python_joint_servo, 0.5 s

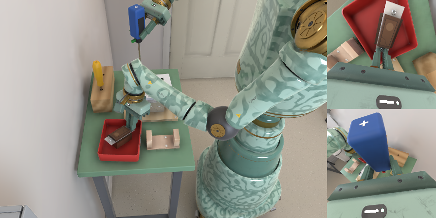R joints 99 47 -121 114 16 -16 -97, 506 -85 244, 52 68 -51, 79 -62 -3, 42. L joints 31 7 -28 82 52 -126 -54, 491 174 44, 10 15 -98, 84 -55 0, 8. Torso joints 400. Base. Camera 323 740 769, 7 -67 -74, -99 -12 2
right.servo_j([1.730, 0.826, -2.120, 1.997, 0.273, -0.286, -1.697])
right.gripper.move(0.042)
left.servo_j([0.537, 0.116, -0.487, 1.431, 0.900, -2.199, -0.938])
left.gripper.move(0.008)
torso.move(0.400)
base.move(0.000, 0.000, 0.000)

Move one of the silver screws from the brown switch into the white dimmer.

right.servo_j([1.730, 0.828, -2.119, 2.000, 0.272, -0.286, -1.697])
right.gripper.move(0.031)
left.servo_j([0.534, 0.102, -0.466, 1.464, 0.920, -2.262, -0.912])
